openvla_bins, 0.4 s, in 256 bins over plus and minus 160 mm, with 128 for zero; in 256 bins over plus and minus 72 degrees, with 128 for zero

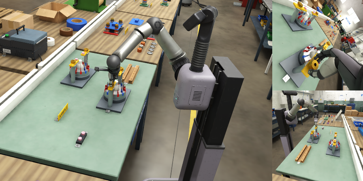R -136 -42 1665, -11 85 51, 8 -50 86, 34, tips 13 16 104, 21 62 105, 6 62 106, -8 35 49. Base. Camera 1000, 11 -85 -51

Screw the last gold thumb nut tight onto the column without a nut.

128 128 129 137 59 87 111 127 128 128 127 128 128 128 128 128 128 128 130 128 128 128
